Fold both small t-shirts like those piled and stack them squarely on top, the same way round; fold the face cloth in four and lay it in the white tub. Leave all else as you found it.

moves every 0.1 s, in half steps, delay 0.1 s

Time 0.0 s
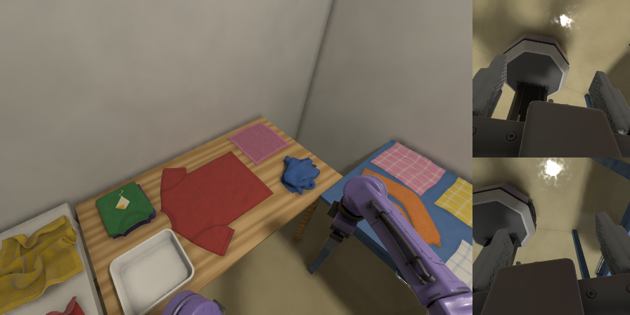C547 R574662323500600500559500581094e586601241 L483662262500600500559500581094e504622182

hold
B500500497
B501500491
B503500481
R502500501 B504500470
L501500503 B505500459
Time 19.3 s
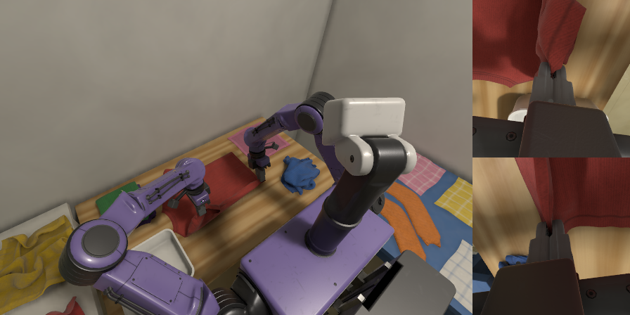C547 R529704406520595474443533575004e553591376 L467688357508599490560487421004e437604290

R490504514485500489500 L458524554491500495500e501536552
R490508514483500486500 L458536554492500493500
R490510514483500486500 L461544553490500493500
R490512512481500486500 L462548549490500493500
R491512510481500486500 L465550546490500493500
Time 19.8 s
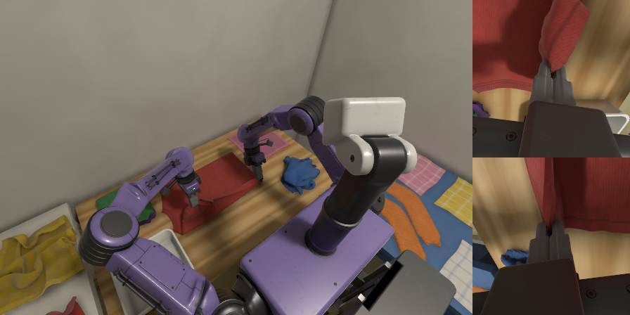C547 R527705409528589463447546571004e550600383 L459693368513598483559478422004e438612302

R493514510481500486500 L466552542490500493500
R493516508483500486500 L469554541490500493500
R493520508485500489500 L469558539492500493500
R495520509486500490500 L472556537494500494500
R496518507490500493500 L478548531495500494500
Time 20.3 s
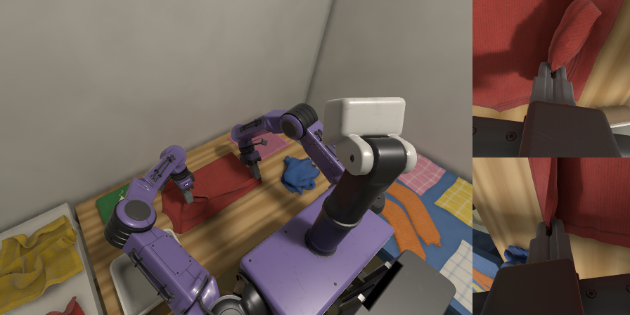C547 R526708411535581453451559565004e548608388 L452703376518595476558470424004e441621311

R498514506492500493500 L483538522495500496500
L490524514
R500504500
hold
hold
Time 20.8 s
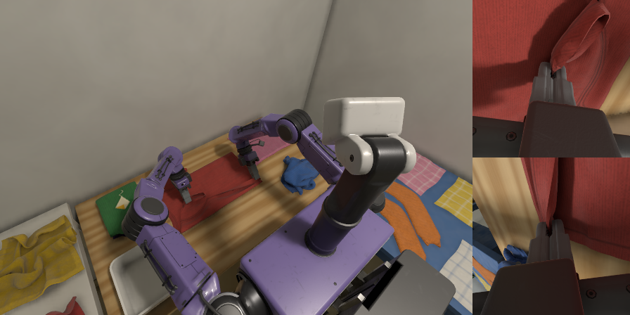C547 R525711412539577449454564561004e547615392 L449711381521594472557465425004e444630318

hold
hold
hold
R500500500503500503513 L500500500503500503514
R497500501505500504500 L499500502508500507500
R497500503508500507500 L499500504512500508500
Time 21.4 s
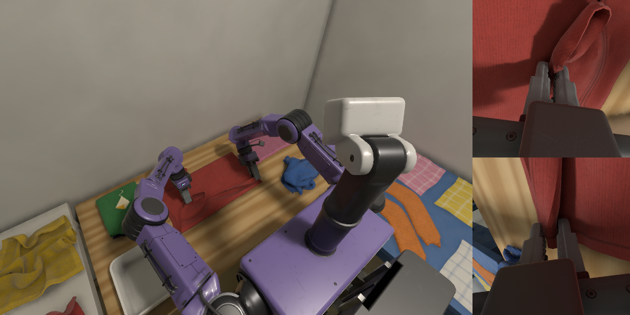C547 R525711412538577449453564562017e547615392 L449711381520594473557467425018e444630318

R496500505512500508500 L496500505515500511500
R496500507515500511500 L494500506515500511500e486484479
R494500506517500514500 L493500508517500514500e486484479
R490500512519500514500 L490500512519500514500
R487502515520500517500 L486502517519500514500
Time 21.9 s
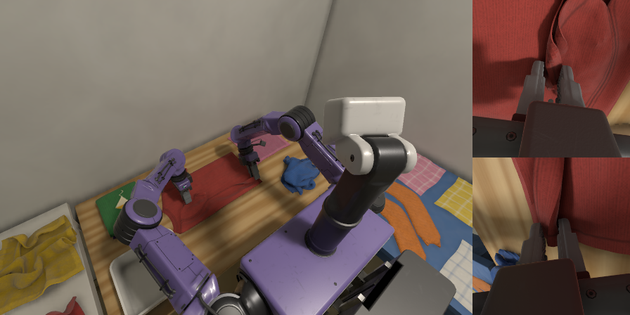C547 R524711413532585458449553568017e547609389 L448711383511598485559481422018e441625313

R482504524526500518500 L482504524519500514500
R479504529529500521500e500468473 L479504529517500514500
R475504534530500524500 L475504532515500511500
R474502536530500524500 L475504534514500510500
R475502534527500521500 L476504530510500507500
